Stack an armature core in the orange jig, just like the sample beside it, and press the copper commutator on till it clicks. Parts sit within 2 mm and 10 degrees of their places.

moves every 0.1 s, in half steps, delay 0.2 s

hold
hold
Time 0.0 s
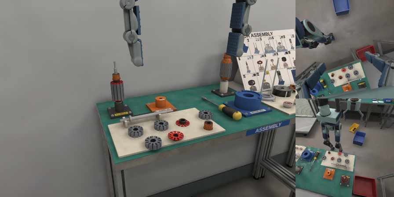C522 R518510325500600500403500476138e595400319

Re501500510
hold
Re502502517
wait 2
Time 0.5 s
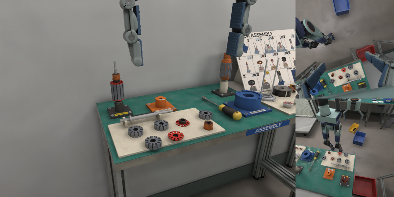C522 R518510325500600500403500476138e596400321

hold
hold
B500504500
B501509500
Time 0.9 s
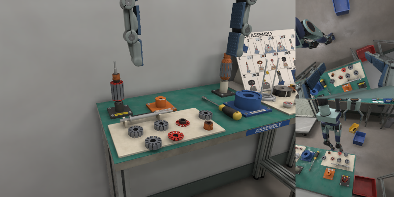C522 R518510325500600500403500476138e596400322

B501515500
B502520500
B502524500
B502528500
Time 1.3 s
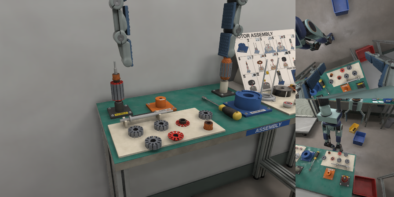C522 R512510324500600500403500476138e590400321

B502531500
B502534500
B503536500
B503536500
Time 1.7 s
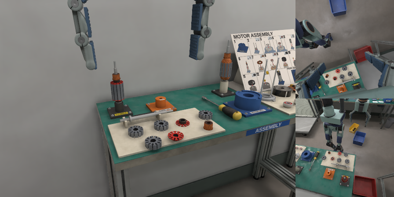C522 R499510322500600500403500476138e577400318

B503536500
B502535500
B502533500
B502530500
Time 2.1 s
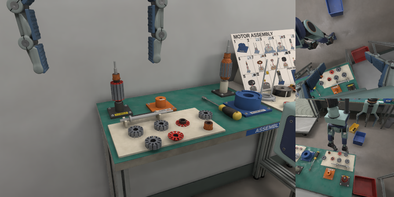C522 R483510319500600500403500476138e561400316

B502527500
B502523500
B502518500
B501513500
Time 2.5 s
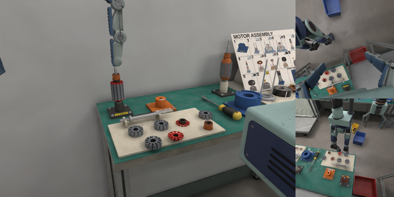C522 R471510317501600500403501476138e549400314

B500508500
hold
hold
hold
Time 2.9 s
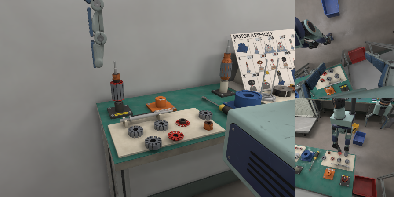C522 R467510317501600500403501476138e545400313

hold
hold
R512512520494508499460
R523526540489518499460
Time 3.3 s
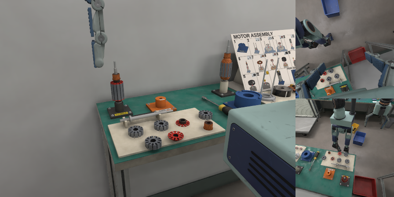C522 R468510317500600500403500476138e546400313

R534540562483528498460
R541546575480534498460
R544550581478536499460
R545550580478538502460
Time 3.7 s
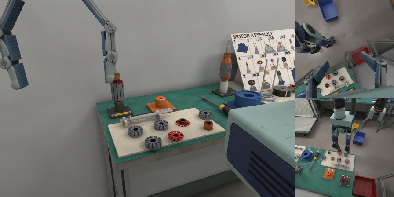C522 R475518329501599488400500495104e546401319

R547550581478538502460
R546550582480536503460
R543552583479536505469
R542550582480538507500
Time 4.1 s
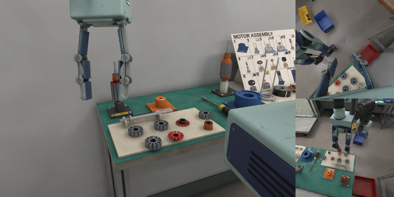C522 R484529346494596472403500523046e546404332

R541550584481538510500
R537550586481538510500
R531552588483538511500
R527552588483538514500
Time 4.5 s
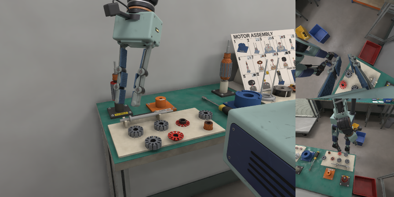C522 R493540365478590461413500550029e549412349

R523552590483538514500
R520552593485538515500
R512552594486540517500
R510550594488540518500
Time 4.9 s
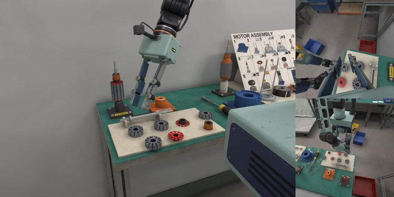C522 R498551384458581459430501572029e556425367

R506548592489538519500
R502546588492536518500
R502540576493530517500
R500532562495526513500
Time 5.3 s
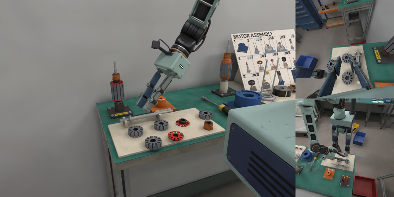C522 R499562404437570466453501588029e567442381

R498520540498518508500
R497510521502510505500
R497504510
R501502503500502500500
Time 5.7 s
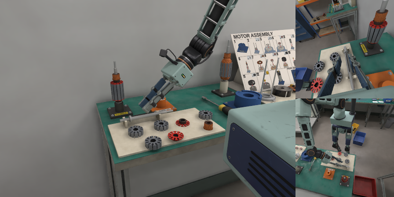C522 R499567414428564474466500594029e572451385

hold
hold
hold
R495516497
R489532496
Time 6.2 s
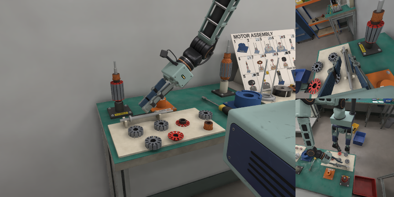C522 R500568414428564474467500594029e572451385

R489540496
R494538499
R498528499
R500518500
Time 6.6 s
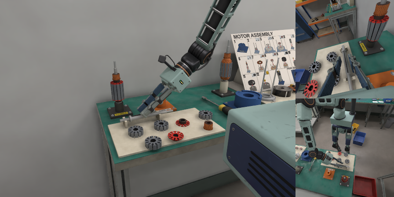C522 R498574414428564474466500594029e571457388

R500508500
hold
hold
hold
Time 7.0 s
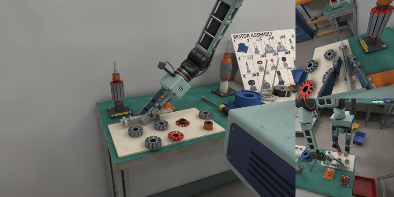C522 R498578413428564474466500594029e571459388

R500500500500500500471
hold
hold
hold
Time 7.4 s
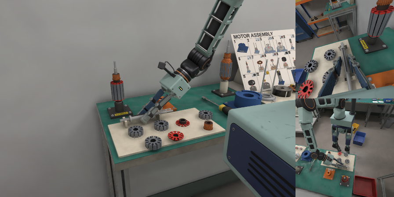C522 R497577414428564474467500594016e571459388

hold
hold
hold
hold
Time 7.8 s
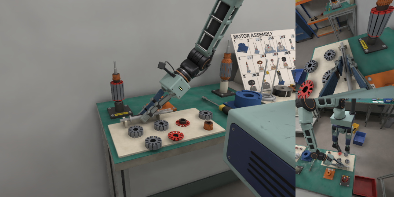C522 R497578414428564474467500594015e571459388

R503478499
R502456501502496496500
R503446506508486486500
R505456507511474476500
R504464509513468473500
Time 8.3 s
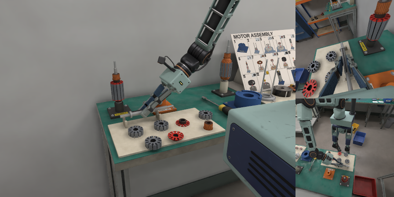C522 R498571414432568473462499593015e568452386

R506468510514468471500
R507470513517468473500
R507470513519466474500
R508472514521466475500
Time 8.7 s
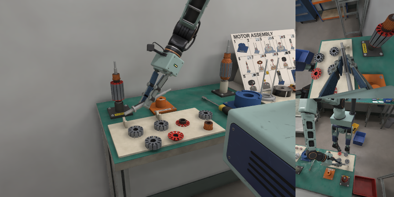C522 R500564416455583468442500581015e554444380

R508474514522468476500
R509476516524468477500
R510478519525468479500
R510480519527468480500
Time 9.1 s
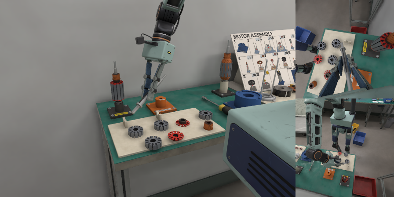C522 R502558419479594475423500564015e544438373

R512482520528468481500
R514484521529468484500
R512484525528468486500
R513486526529468489500
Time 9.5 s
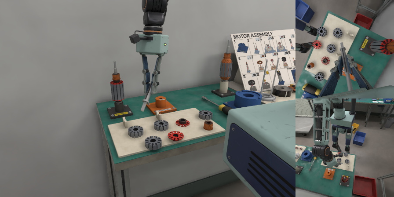C522 R504555424496600492410500543015e537432366

R513488526531468490500
R513488526532468492500
R512488527532470492500
R514490528531470494500
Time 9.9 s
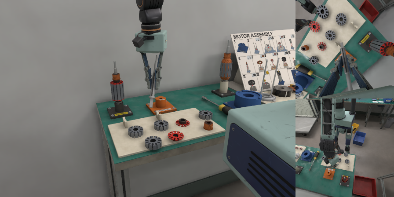C522 R507552430503599515402499520015e534426359

R516492529531468497500
R516492529532468499500
R514492528531468501500
R514490528532470504500
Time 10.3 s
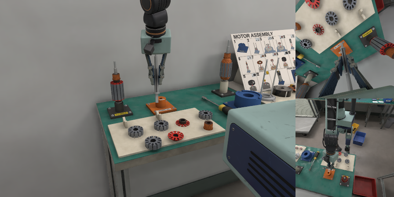C522 R511551436498592539400500496015e534422353

R514492528531470506500
R512494525527474506500
R509494521520478504500
R505494512514486503500
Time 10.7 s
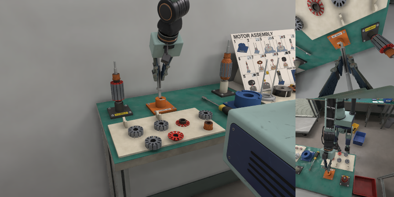C522 R513549442484581557403500474015e534421353

R505496507508492502500
hold
hold
hold
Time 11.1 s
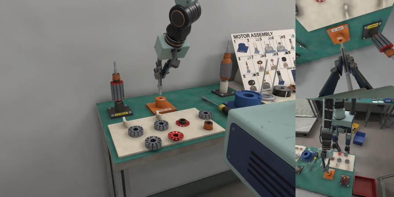C522 R514549444478577561406500466015e535421354

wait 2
R500508500500502500500
R500518500500504500500
R500522500
R501518498
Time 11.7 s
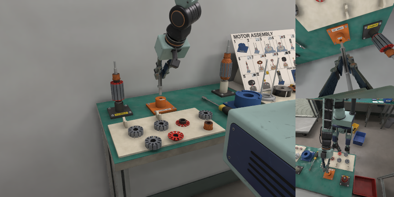C522 R514550444479577561405500467015e534423355

R503518499
R501524498
R500530500
R500530500e475526509
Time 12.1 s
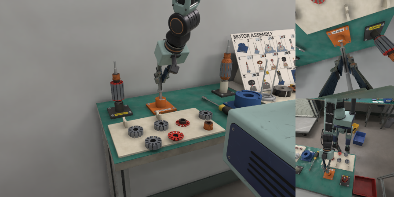C522 R514555444480577561405500468015e531426357

R500524500e478522506
R500516500e486514504
R500506500e496506503
Re500502500
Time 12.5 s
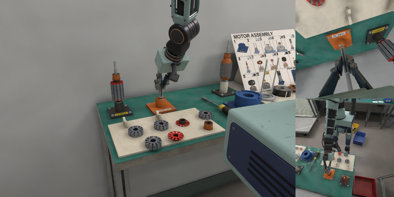C522 R514561444480577561405500468015e527431359

hold
hold
R501500498500500500517
hold
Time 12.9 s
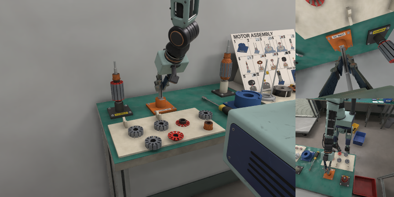C522 R514561444480577561405500468015e527431359

hold
R500502500
hold
hold
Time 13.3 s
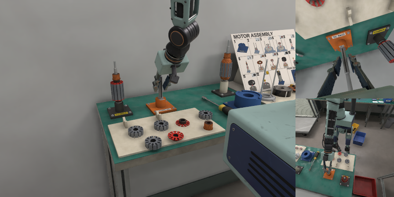C522 R514561444480577561405500468032e527431359

hold
R508498477
R514496453498502499530
R516496433490512497500
